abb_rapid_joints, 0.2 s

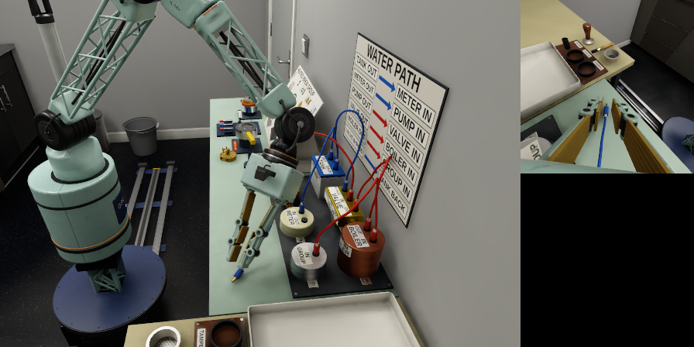R joints 30 41 97 -44 62 -48, 578 -564 67, -44 -46 -77, -71 70 0, 24. Torso joints 31. Camera 554 -1172 701, 10 83 -55, 99 -12 0
MoveAbsJ [30.4,40.6,96.6,-44.2,62.4,-47.7], vmax, fine, tool0;
g_MoveTo 23.7;
Set_torso [30.6];

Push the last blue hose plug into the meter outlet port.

MoveAbsJ [29.5,42.1,97.4,-47.3,62.5,-44.8], vmax, fine, tool0;
